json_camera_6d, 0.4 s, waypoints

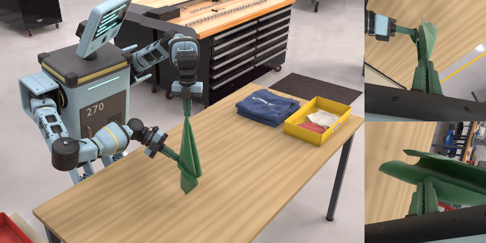R -29 147 1563, 83 56 2, 53 -78 -33, 2. L 21 -34 1447, 2 90 44, 98 6 -16, 2. Base. Camera 1138, -2 -86 -51
{"right": {"position": [-0.029, 0.147, 1.563], "rotation": [0.168, -0.283, 0.944, 0.531, -0.781, -0.329], "gripper": 0.002}, "left": {"position": [0.021, -0.034, 1.447], "rotation": [0.176, -0.434, 0.884, 0.984, 0.062, -0.165], "gripper": 0.002}, "base": [0.000, 0.000, 0.000]}

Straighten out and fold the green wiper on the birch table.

{"right": {"position": [-0.032, 0.149, 1.560], "rotation": [0.172, -0.299, 0.939, 0.546, -0.764, -0.344], "gripper": 0.000}, "left": {"position": [0.022, -0.035, 1.448], "rotation": [0.184, -0.434, 0.882, 0.983, 0.067, -0.172], "gripper": 0.000}, "base": [0.000, 0.000, 0.000]}
